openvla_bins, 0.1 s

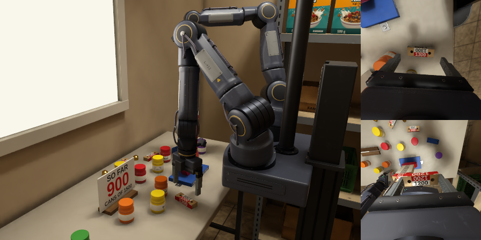R 46 -210 1289, -2 95 30, 47 -26 84, 89. L 23 242 1078, -1 95 30, 68 23 -70, 107. Base. Camera 626, 1 -95 -30

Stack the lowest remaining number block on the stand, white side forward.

128 125 108 128 128 128 195 128 128 128 128 128 128 248 128 128 128
